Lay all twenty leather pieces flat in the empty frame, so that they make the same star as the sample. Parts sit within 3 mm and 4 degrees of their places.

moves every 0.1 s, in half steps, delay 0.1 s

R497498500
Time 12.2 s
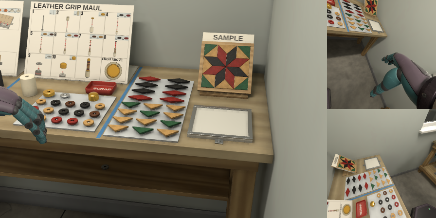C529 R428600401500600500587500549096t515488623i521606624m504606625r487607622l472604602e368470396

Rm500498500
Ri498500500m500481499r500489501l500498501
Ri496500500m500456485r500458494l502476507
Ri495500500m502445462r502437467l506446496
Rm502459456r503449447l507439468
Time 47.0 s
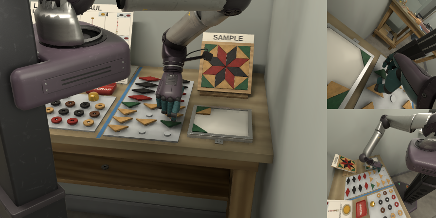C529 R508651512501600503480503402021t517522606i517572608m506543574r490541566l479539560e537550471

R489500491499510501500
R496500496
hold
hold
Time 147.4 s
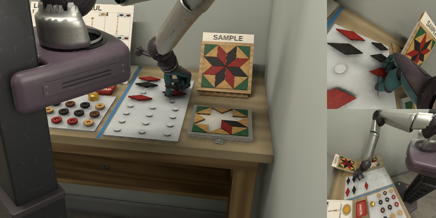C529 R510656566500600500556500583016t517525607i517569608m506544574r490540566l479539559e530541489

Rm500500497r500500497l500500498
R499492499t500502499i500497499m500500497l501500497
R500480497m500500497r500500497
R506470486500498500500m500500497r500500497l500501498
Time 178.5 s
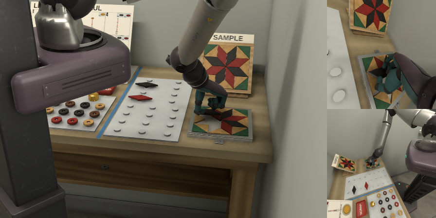C529 R535652522499600499584501554016t517524607i517568607m506544568r490542560l479540555e538529458

R499506499
R499514499499498501500
R499518499
R499516499
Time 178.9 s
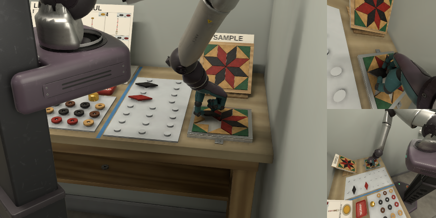C529 R535654522499600499584502554016t517524607i517568607m506544568r490542560l479540555e538530458

hold
R499504499t499501499i500498500
R499502499i500499500
Rt500499500i500501500
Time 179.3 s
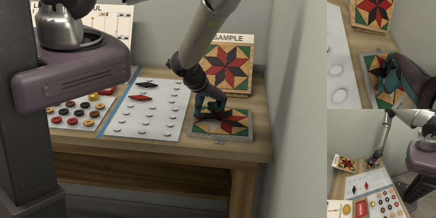C529 R535655522499600499584502554016t517524606i517569608m506544568r490542560l479540555e538532459

Rt500497500i500503499
hold
Ri500502500m500500502r500500502l500500502
Rm500500504
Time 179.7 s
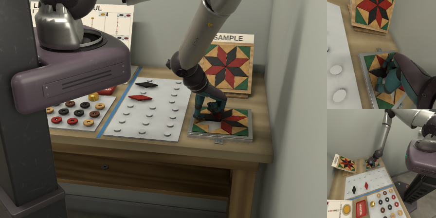C529 R535656522499600499584502554020t517522606i517571607m506544568r490542560l479540555e538532459

R504498502m500500505
R507498504m500500504r500500502l500500502
R507498504
Rr500500502
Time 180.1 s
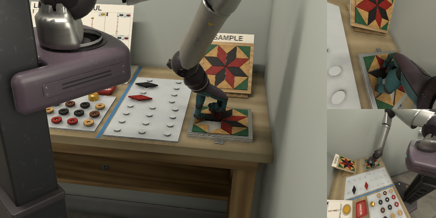C529 R536656522499600499584502554021t517522606i517572607m506543573r490541563l478540557e538532459

R496500496m500500501l500499501
R490500493r500499501
R487500490r500499501
R487498490l501499501
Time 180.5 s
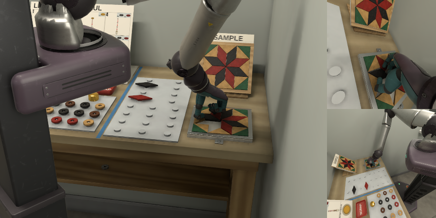C529 R536656522499600499584502554021t517522606i517572607m506543574r490541565l478540559e538532459

R490498493r500500501
hold
hold
hold
R497488497
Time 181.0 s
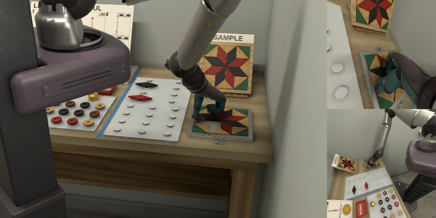C529 R534656521499600499584502554021t517522606i517572607m506543574r490541566l479539560e538532459

R494476500i500501500e499484493
R479470512500496500500
R457472527501490499500
R427482548501484499500
